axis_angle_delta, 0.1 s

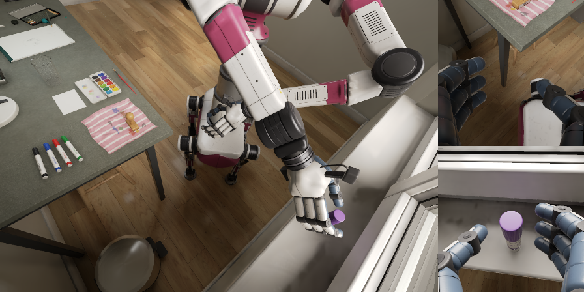R 698 193 311, 48 68 -56, 82 -58 0, 57, tips 0 -38 145, 23 37 146, 0 37 146, -23 37 146. L 336 -86 125, 0 -76 -64, -100 0 0, 61, tips 0 40 145, 23 -38 147, 0 -38 147, -23 -38 147. Camera 838 -104 718, -56 9 -83, -7 99 15

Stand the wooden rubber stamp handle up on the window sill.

right position: -0.5 -0.7 1.1; gripper: 5.8; thumb: 0.0 0.0 0.0; middle: 0.0 0.0 0.0; ring: 0.0 0.0 0.0
left position: 0.0 0.0 0.0; gripper: 6.0; thumb: 0.0 0.0 0.0; index: 0.0 0.0 0.0; middle: 0.0 0.0 0.0; ring: 0.0 0.0 0.0
